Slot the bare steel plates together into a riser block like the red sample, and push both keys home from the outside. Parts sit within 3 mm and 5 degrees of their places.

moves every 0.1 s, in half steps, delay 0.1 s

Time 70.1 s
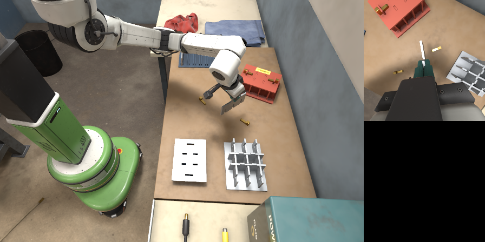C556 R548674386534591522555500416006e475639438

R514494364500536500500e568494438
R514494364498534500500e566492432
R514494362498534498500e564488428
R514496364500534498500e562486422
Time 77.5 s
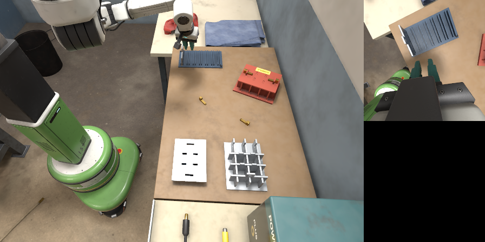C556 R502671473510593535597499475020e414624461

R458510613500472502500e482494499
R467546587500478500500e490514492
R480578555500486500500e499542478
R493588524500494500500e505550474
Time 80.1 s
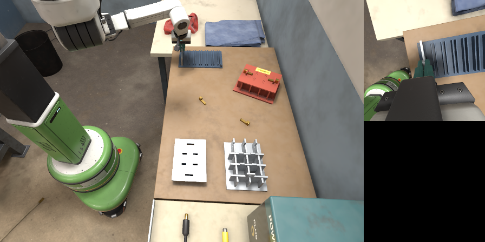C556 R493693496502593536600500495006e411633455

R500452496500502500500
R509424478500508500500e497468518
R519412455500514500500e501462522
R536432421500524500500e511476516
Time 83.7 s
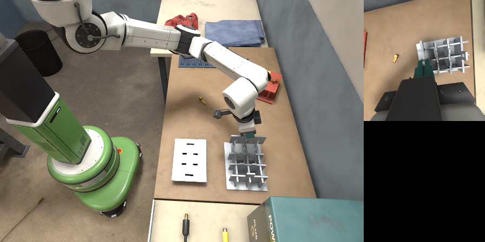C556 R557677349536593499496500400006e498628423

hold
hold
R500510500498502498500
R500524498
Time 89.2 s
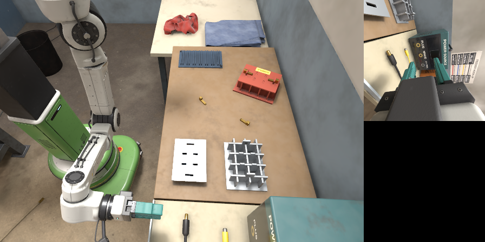C556 R480668282598518495518402499049e420676369

B492543501
B491548501
B491551500
B491551500
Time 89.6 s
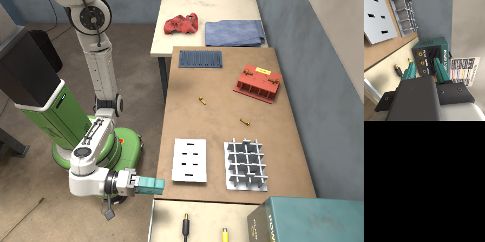C556 R480668301598518495518402499049e420676388

B491550500
B491547500
B492542500
B494535501
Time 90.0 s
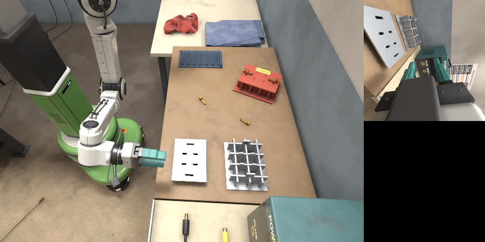C556 R480668323598518495518402499049e420676410

B495527501
B497519500
B498509500
hold
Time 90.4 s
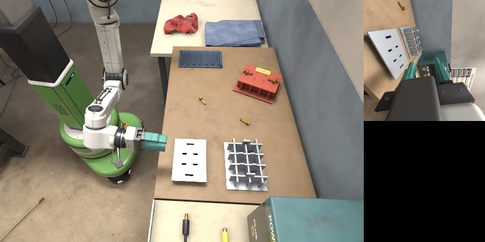C556 R480668336598518495518402499049e420676423

hold
hold
hold
R500506500
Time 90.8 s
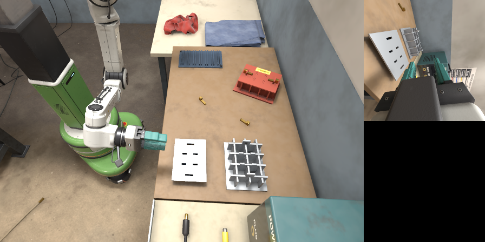C556 R480668337598518495518402499049e420676423

R500518500e500518500
R500536500e500536500
R500548500e500546500
R500552500e502544502
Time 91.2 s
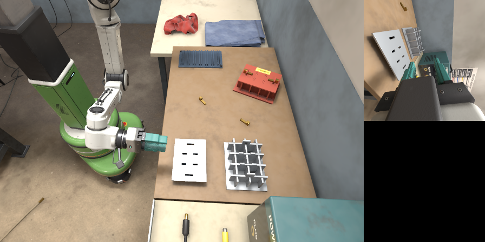C556 R480673336598518495518402499049e420679423

R500546500e502542502
R500542500e500542500
R498540500e500542500
R498536500e498542500
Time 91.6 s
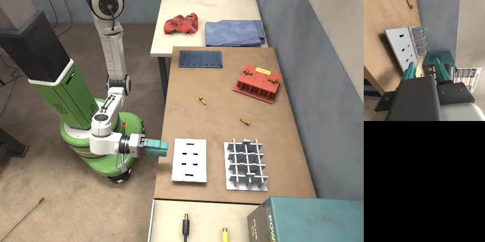C556 R480683336598518495518402499049e420688424

R500526500e496540498
hold
hold
hold
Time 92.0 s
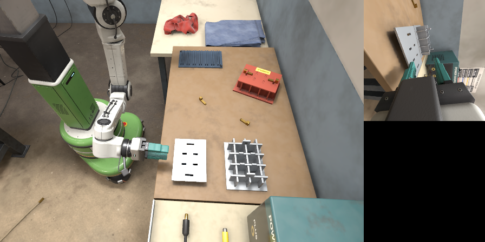C556 R480688336598518495518402499049e420696423

hold
hold
hold
E488500
E462501
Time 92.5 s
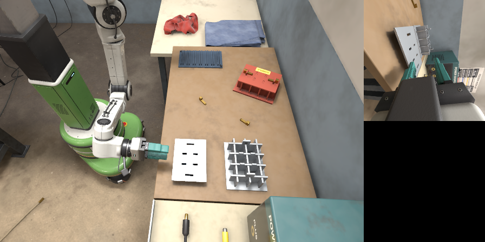C556 R480688336598518495518402499049e420696423

E430502
E407503
E403503
E420502
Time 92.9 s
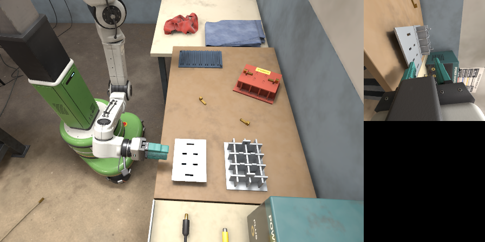C556 R480688336598518495518402499049e420696423

hold
hold
hold
hold
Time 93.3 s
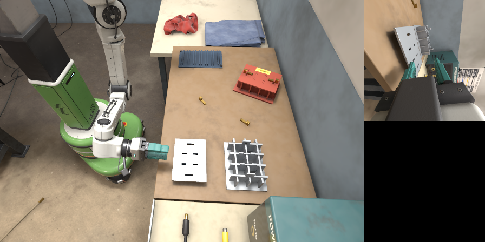C556 R480688336598518495518402499049e420696423

hold
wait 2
R501522502
R502544504
R513554502
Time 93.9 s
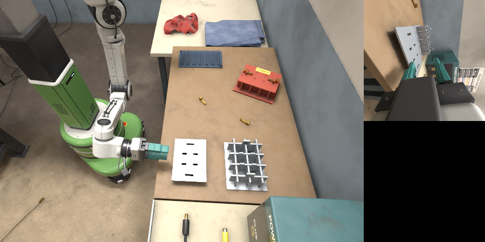C556 R480690336598518495518402499049e420696424

R525550500
R540532499
R546512498
R542500498
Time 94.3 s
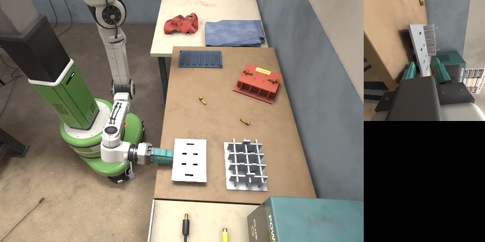C556 R485700337598518495518402499049e423696425

R531498499
R516498501
hold
R500500500
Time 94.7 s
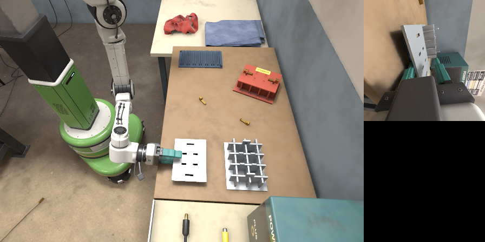C556 R492700336598518495518402499049e423696424

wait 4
R499500498
hold
hold
hold
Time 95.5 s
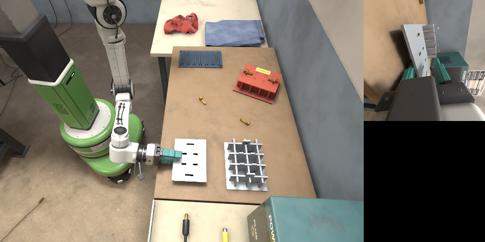C556 R492700336598518495518402499049e423696424

R501498502499500503500
R500498504499500503460
R500498504500500500460
R499500503500500500460
hold
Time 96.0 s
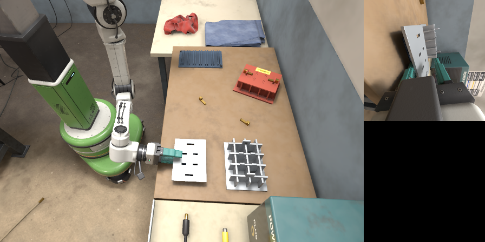C556 R492700337598519495519402500049e424696425

hold
R500498500500500500460
R503496501500500500465
hold
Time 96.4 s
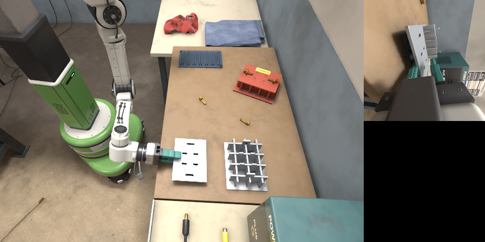C556 R492700337598520495520402499027e424696425

hold
hold
hold
hold
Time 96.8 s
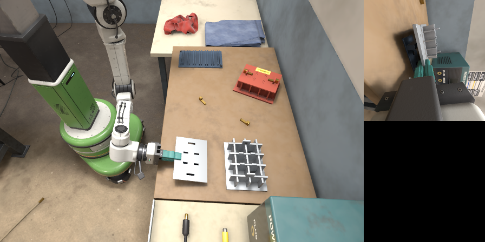C556 R492700337598520495520402499006e424696425

hold
R500490500
R500480500
R498470501
R498466501
R500466500
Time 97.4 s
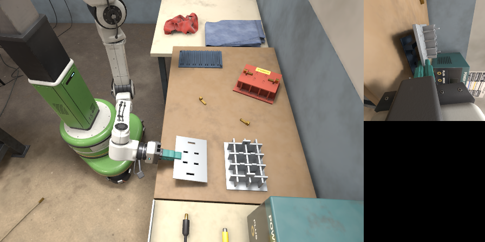C556 R492697337597522495522403499006e423696424

R500468500
R501478502500500491500
hold
hold
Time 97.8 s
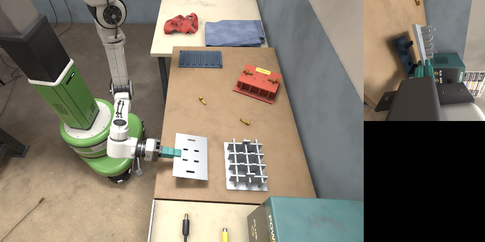C556 R492692337598521495521402499006e422696423

hold
R506474499499500494500
R520454499e493498486
R544446497500500491500e488496477
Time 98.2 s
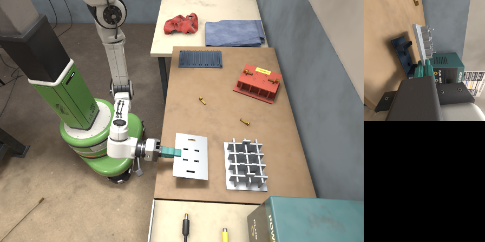C556 R493691337598520495520402499006e421696423

R565450495501500488500e485492467
R579456495500500487500e484490461
R583464495499500489500e488488456
R583474495499500489500e495486453
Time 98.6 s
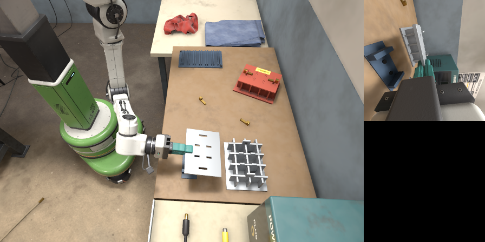C556 R505681336599516495516401499006e418694417

R585476494499500489500e501484450
R585478494501500488500e507484449
R585476494499500489500e513482448
R584480492499500489500e519480447
